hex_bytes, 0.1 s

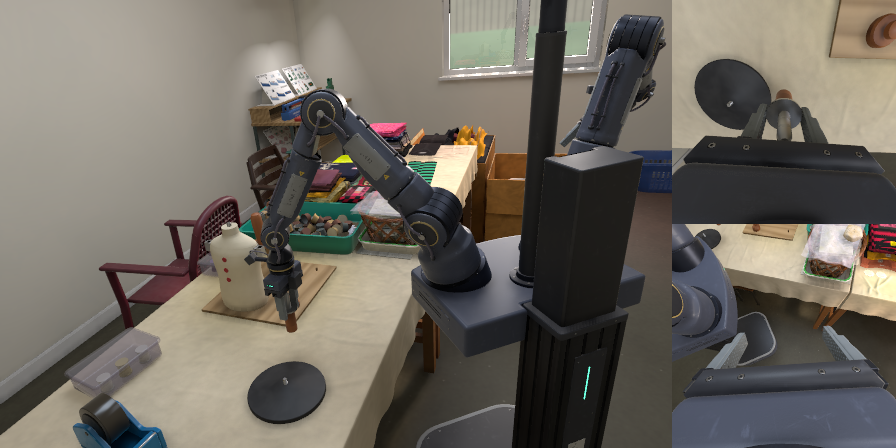R 672 409 1296, -69 73 3, 5 0 100, 110. L -194 665 962, 0 100 0, 44 0 90, 47. Base. Camera 816, -4 41 91, 99 11 0

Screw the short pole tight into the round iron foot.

8008008008008008000007A96E47FC7FA7FD755A9B800800800
